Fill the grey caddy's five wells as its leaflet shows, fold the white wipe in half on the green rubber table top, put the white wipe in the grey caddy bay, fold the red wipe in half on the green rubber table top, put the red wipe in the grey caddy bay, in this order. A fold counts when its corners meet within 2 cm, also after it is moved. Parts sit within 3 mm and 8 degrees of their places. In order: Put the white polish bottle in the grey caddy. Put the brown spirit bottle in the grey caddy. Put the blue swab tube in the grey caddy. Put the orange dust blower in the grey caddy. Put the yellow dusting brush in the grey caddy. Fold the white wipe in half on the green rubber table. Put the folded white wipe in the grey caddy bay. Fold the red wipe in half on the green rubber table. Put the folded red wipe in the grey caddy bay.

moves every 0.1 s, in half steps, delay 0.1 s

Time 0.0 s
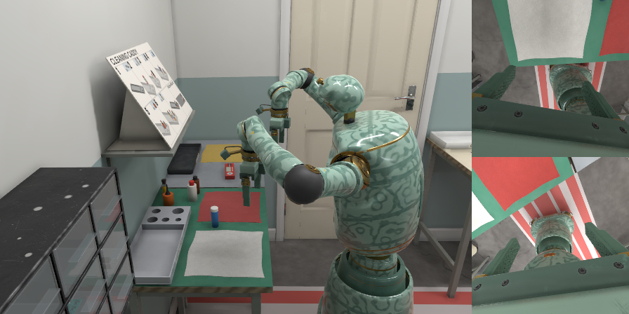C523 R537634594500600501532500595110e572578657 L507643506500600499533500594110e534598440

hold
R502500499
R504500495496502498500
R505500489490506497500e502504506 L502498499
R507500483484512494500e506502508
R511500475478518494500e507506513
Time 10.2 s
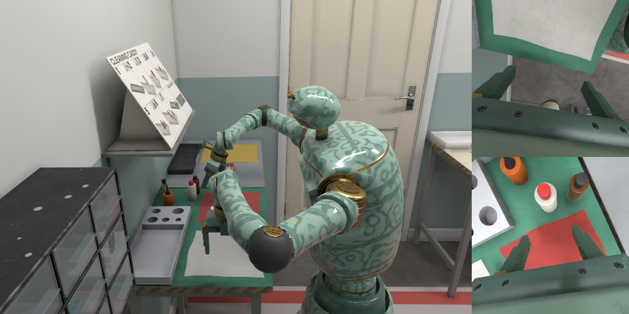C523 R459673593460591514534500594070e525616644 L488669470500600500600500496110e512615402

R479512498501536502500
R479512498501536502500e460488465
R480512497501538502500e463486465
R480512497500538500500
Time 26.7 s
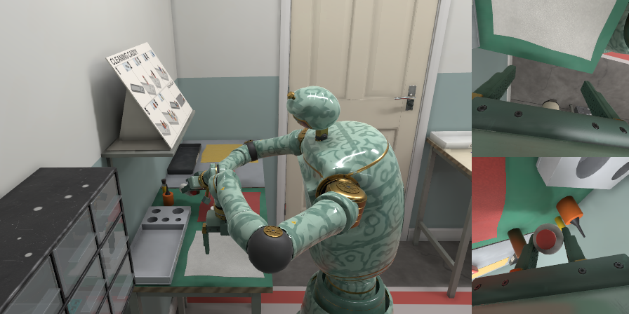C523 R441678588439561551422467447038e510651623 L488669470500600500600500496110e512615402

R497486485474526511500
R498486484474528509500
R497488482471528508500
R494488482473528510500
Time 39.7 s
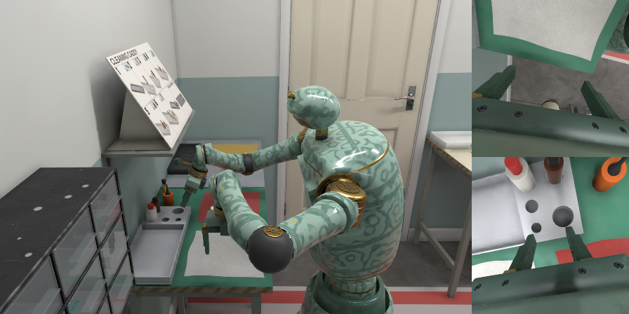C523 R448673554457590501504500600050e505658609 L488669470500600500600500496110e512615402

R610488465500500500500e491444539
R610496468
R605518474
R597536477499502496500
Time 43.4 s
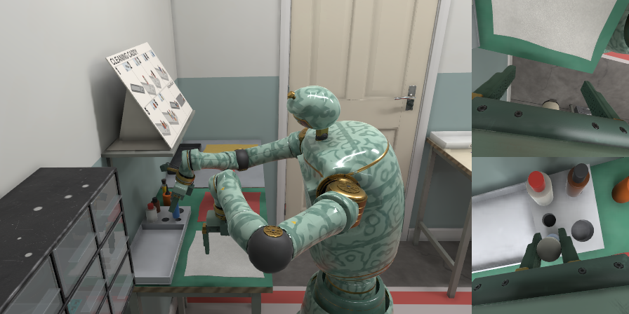C523 R427677548459591502505500600028e497649597 L488669470500600500600500496110e512615402

R470498502
R491498501501498502500
hold
hold
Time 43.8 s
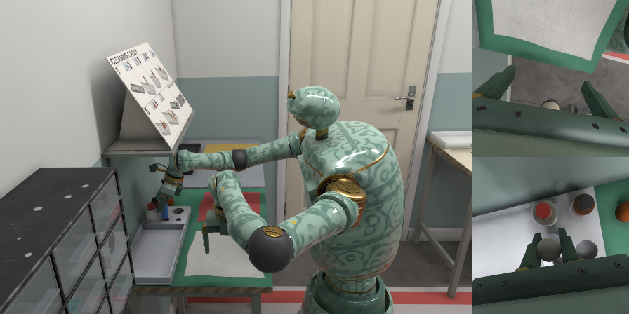C523 R421677548458591502504500600028e497648595 L488669470500600500600500496110e512615402

R500512500
R500524500
R500532500
R500530500
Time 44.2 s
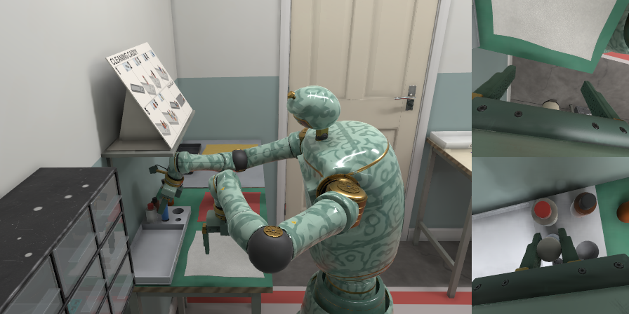C523 R421680548458591502504500600028e497650594 L488669470500600500600500496110e512615402

R502528499
R502526499
hold
R503504500
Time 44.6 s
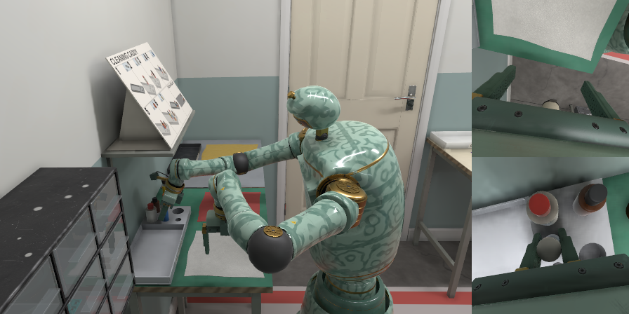C523 R421686548458591502504500600028e498652594 L488669470500600500600500496110e512615402

hold
hold
R501504502499500498540
R501504502500500500540
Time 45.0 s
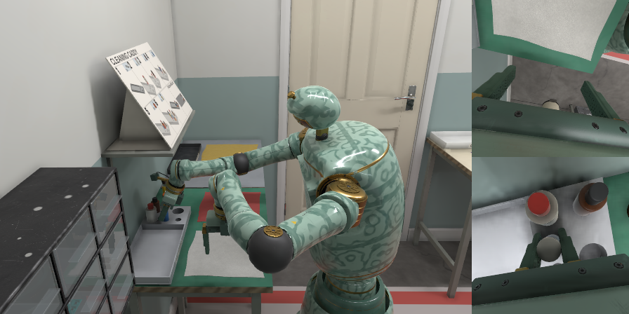C523 R421686548457590501504500600028e498653595 L488669470500600500600500496110e512615402

R500502500500500500536
hold
R502496499
hold
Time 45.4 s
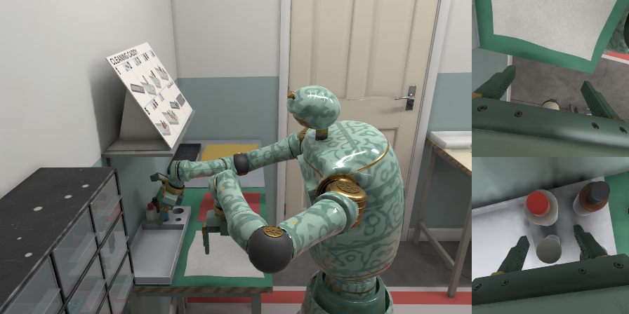C523 R421686548457591501504500600075e498653595 L488669470500600500600500496110e512615402

R504496499
R517484500
R534468503
R551460515
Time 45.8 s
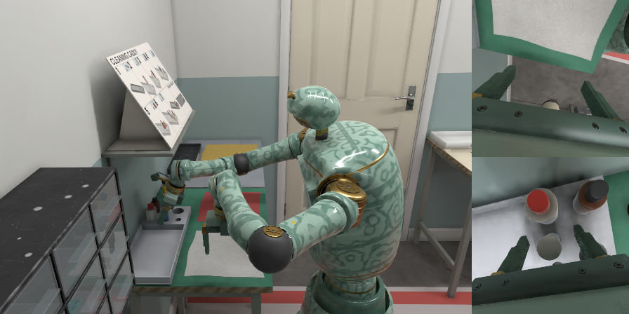C523 R423684548457590501504500600075e499653597 L488669470500600500600500496110e512615402

R559464534
R548482564
R530498589
R510508603
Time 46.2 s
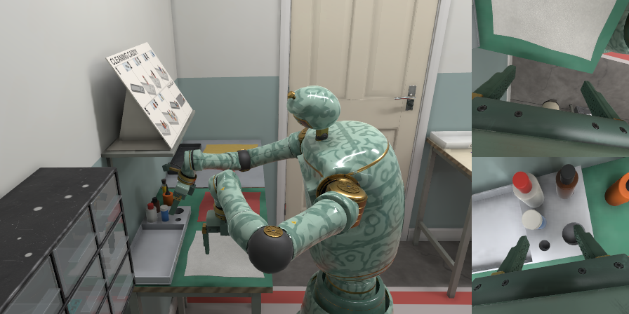C523 R434679561457590501504501600075e504654611 L488669470500600500600500496110e512615402

R497508606
R492510605
R489508601502502499500
R492506582
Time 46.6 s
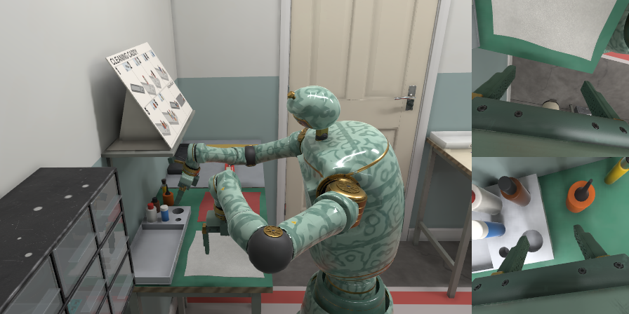C523 R432681580457590501504501600075e512654623 L488669470500600500600500496110e512615402

R496502557
R499502530
R500500510
hold
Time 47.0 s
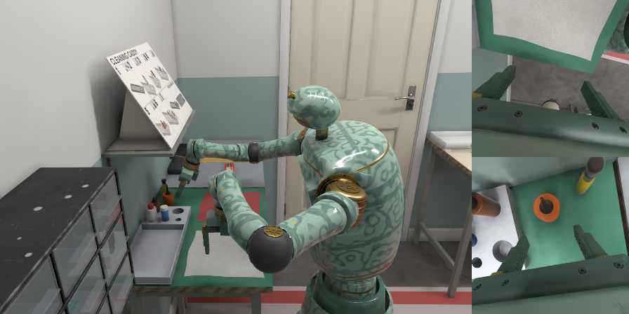C523 R431682590458591502504500600075e514654626 L488669470500600500600500496110e512615402

hold
hold
R486506501
R468514501
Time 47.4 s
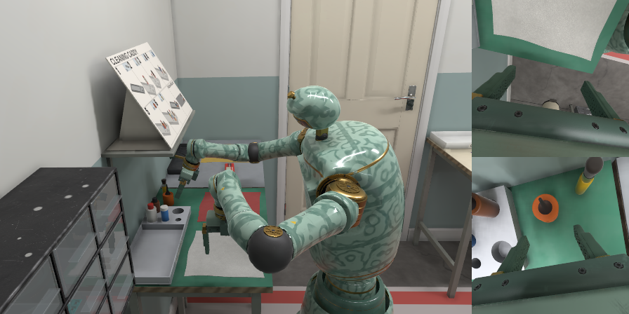C523 R430682590457590502504500600075e514654626 L488669470500600500600500496110e512615402

R457520502
R454520504
R456518504
R465514503
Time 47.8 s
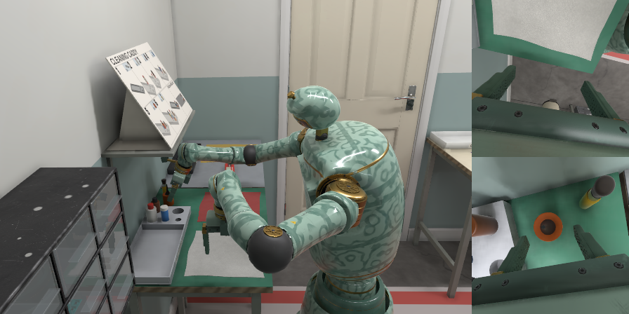C523 R421687591458591502504500600075e509654619 L488669470500600500600500496110e512615402

R480508502
R493500500
hold
hold
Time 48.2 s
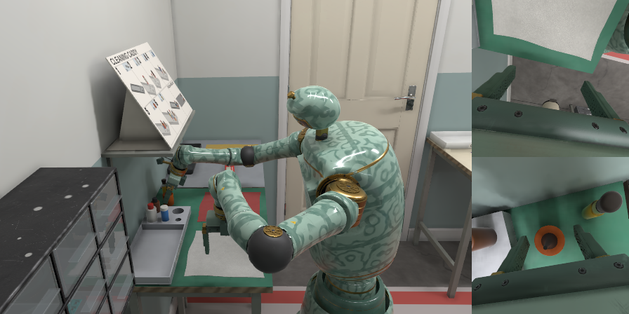C523 R418688591458591502504500600075e508654617 L488669470500600500600500496110e512615402

R502500499500500500464
hold
hold
R501498502
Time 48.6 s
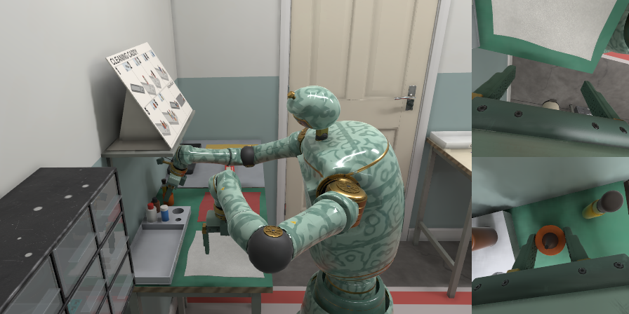C523 R418688591458591502504500600044e508654617 L488669470500600500600500496110e512615402

R500494500
R500478500500500500494
R504460495
R514446478
R526448457
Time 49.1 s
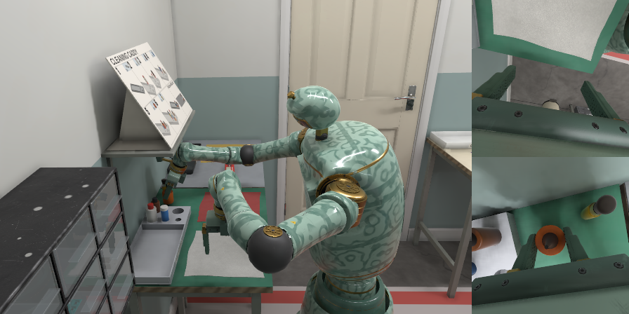C523 R419681589458591502504500600044e507651617 L488669470500600500600500496110e512615402

R536464434
R544488421
R548500416500498500500
R548504419
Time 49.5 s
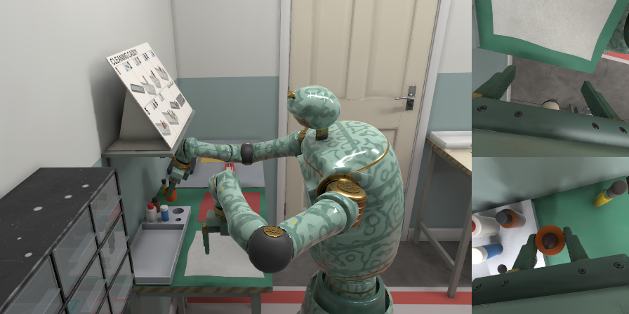C523 R426677576457590502504500600044e506652615 L488669470500600500600500496110e512615402

R536502434
R526500454
R514500478
R505500494
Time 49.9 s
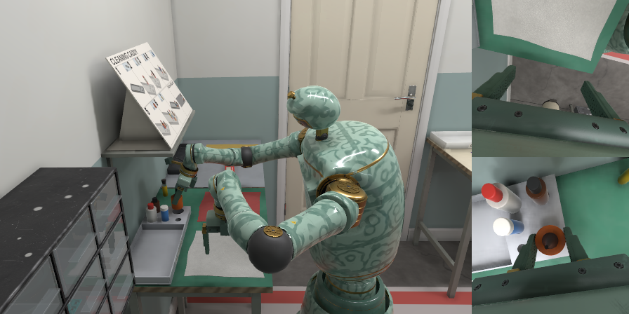C523 R433677564458591502504500600044e505653612 L488669470500600500600500496110e512615402

hold
hold
R497510500
R496522498
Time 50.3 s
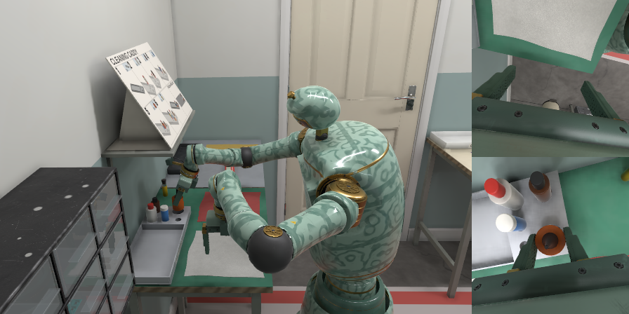C523 R433678564458591502504500600044e505653612 L488669470500600500600500496110e512615402

R497528500
R500528500
R503530500
R503526500
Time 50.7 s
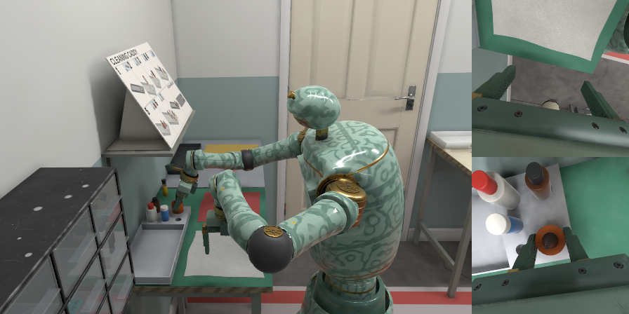C523 R433684564458591502504500600044e506656612 L488669470500600500600500496110e512615402

R502516499
hold
hold
R500500500500500500515
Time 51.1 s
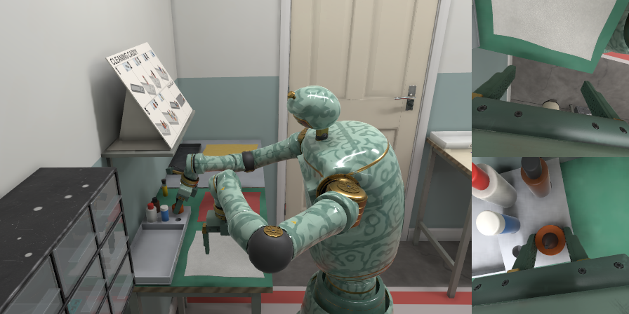C523 R433687564458591502504500600044e506657612 L488669470500600500600500496110e512615402

hold
hold
hold
R510490500
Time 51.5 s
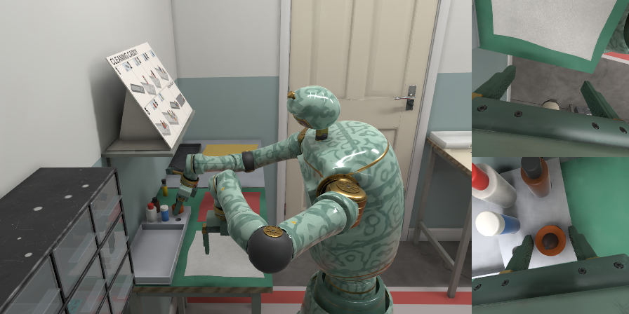C523 R433687564458591502504500600059e506657611 L488669470500600500600500496110e512615402

R524476500
R540462508
R552456521
R547466545
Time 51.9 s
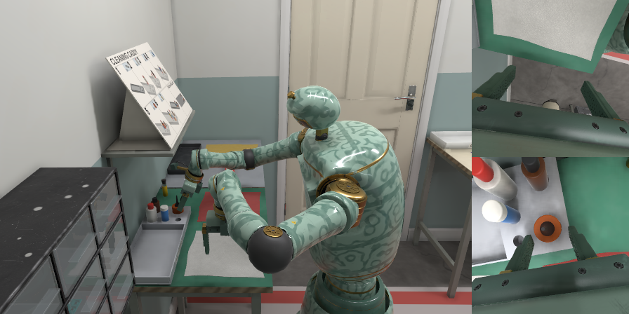C523 R440680565457590502504500600059e508655617 L488669470500600500600500496110e512615402

R525482573
R497498591
R469506594e527504530
R455508592
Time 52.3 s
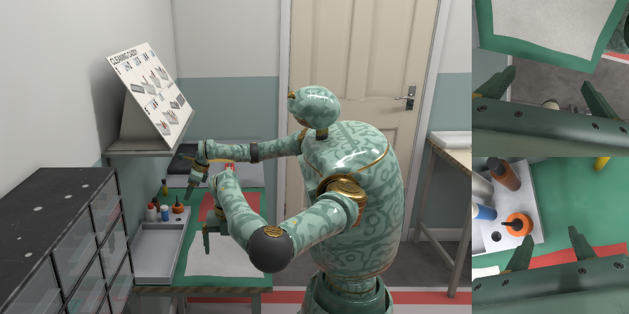C523 R440679583457590502504500600059e515654627 L488669470500600500600500496110e512615402

R451510589
R450508588500502500500
R450508588
R457504578
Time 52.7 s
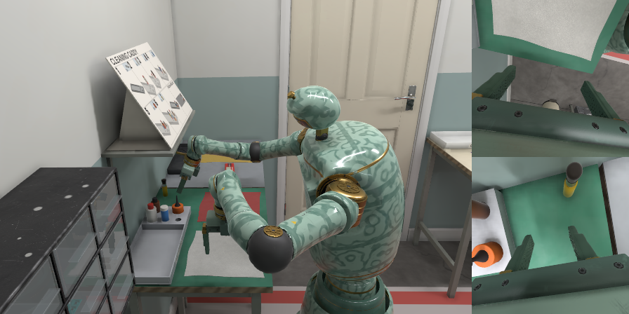C523 R428681603458591501504500600059e516653629 L488669470500600500600500496110e512615402

R468504558
R480500537
R492500516
hold
